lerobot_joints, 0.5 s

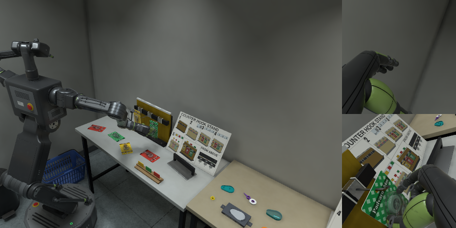R joints 79 82 -126 107 -3 -74 -158, 429 -578 923, 85 -22 -48, -25 -97 1, 28, tips 14 17 124, 16 75 125, 6 45 63, -10 43 56, -22 42 51. L joints 13 107 23 140 53 -76 132, 427 330 1336, 83 -22 -51, -43 -83 -35, 96, tips 15 12 123, 21 -106 124, 4 -106 125, -13 -107 122, -28 -104 102. Torso joints 472. Base. Camera -841 -1267 1829, 81 35 -47, 42 -90 5
{"right_j1.pos": 79.2, "right_j2.pos": 82.0, "right_j3.pos": -125.6, "right_j4.pos": 107.4, "right_j5.pos": -3.4, "right_j6.pos": -74.2, "right_j7.pos": -157.7, "right_grip.pos": 29, "right_thumb_x.pos": 13.6, "right_thumb_y.pos": 16.8, "right_thumb_z.pos": 124.1, "right_index_x.pos": 15.9, "right_index_y.pos": 74.5, "right_index_z.pos": 125.4, "right_middle_x.pos": 6.5, "right_middle_y.pos": 44.8, "right_middle_z.pos": 63.0, "right_ring_x.pos": -9.9, "right_ring_y.pos": 43.2, "right_ring_z.pos": 56.0, "right_little_x.pos": -21.9, "right_little_y.pos": 42.1, "right_little_z.pos": 51.0, "left_j1.pos": 13.4, "left_j2.pos": 107.1, "left_j3.pos": 22.6, "left_j4.pos": 140.4, "left_j5.pos": 52.8, "left_j6.pos": -76.4, "left_j7.pos": 132.1, "left_grip.pos": 100, "left_thumb_x.pos": 15.0, "left_thumb_y.pos": 12.0, "left_thumb_z.pos": 123.1, "left_index_x.pos": 21.1, "left_index_y.pos": -105.6, "left_index_z.pos": 124.2, "left_middle_x.pos": 4.0, "left_middle_y.pos": -106.2, "left_middle_z.pos": 125.3, "left_ring_x.pos": -12.6, "left_ring_y.pos": -106.9, "left_ring_z.pos": 121.5, "left_little_x.pos": -28.2, "left_little_y.pos": -104.4, "left_little_z.pos": 102.2, "t1.pos": 472.2, "forward.pos": 0.0, "left.pos": 0.0, "turn_left.pos": 0.0}

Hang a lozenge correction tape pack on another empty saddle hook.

{"right_j1.pos": 73.4, "right_j2.pos": 75.8, "right_j3.pos": -122.3, "right_j4.pos": 98.6, "right_j5.pos": -7.9, "right_j6.pos": -74.3, "right_j7.pos": -148.7, "right_grip.pos": 13, "right_thumb_x.pos": 15.7, "right_thumb_y.pos": 29.8, "right_thumb_z.pos": 122.1, "right_index_x.pos": 17.0, "right_index_y.pos": 61.2, "right_index_z.pos": 123.1, "right_middle_x.pos": 6.5, "right_middle_y.pos": 44.8, "right_middle_z.pos": 62.9, "right_ring_x.pos": -10.0, "right_ring_y.pos": 43.5, "right_ring_z.pos": 55.9, "right_little_x.pos": -21.5, "right_little_y.pos": 42.1, "right_little_z.pos": 50.9, "left_j1.pos": 13.5, "left_j2.pos": 107.1, "left_j3.pos": 22.6, "left_j4.pos": 140.4, "left_j5.pos": 52.8, "left_j6.pos": -76.4, "left_j7.pos": 132.1, "left_grip.pos": 100, "left_thumb_x.pos": 15.0, "left_thumb_y.pos": 11.9, "left_thumb_z.pos": 123.1, "left_index_x.pos": 21.1, "left_index_y.pos": -105.6, "left_index_z.pos": 124.2, "left_middle_x.pos": 4.0, "left_middle_y.pos": -106.2, "left_middle_z.pos": 125.3, "left_ring_x.pos": -12.6, "left_ring_y.pos": -106.9, "left_ring_z.pos": 121.5, "left_little_x.pos": -28.2, "left_little_y.pos": -104.4, "left_little_z.pos": 102.2, "t1.pos": 471.9, "forward.pos": 0.0, "left.pos": 0.1, "turn_left.pos": 0.0}
